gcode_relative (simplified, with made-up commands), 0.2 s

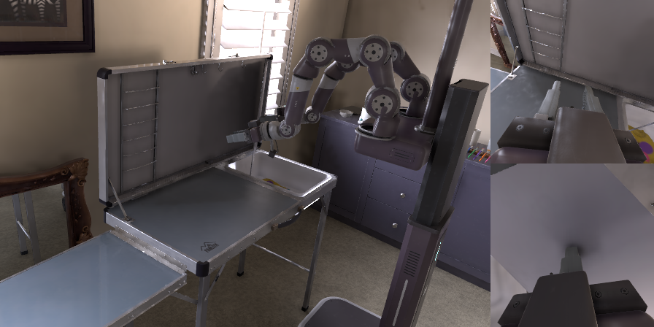R 634 -33 1048, 89 38 -25, 23 10 97, 0. L 532 318 1066, 91 19 -38, 20 -98 -1, 42. Base. Camera -345 1554 1580, 51 -77 -37, -81 -58 11

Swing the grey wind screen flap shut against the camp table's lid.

T1 G91 G1 X22.3 Y6.8 Z3.6 A0.0 B-0.8 C-1.6 S0.0
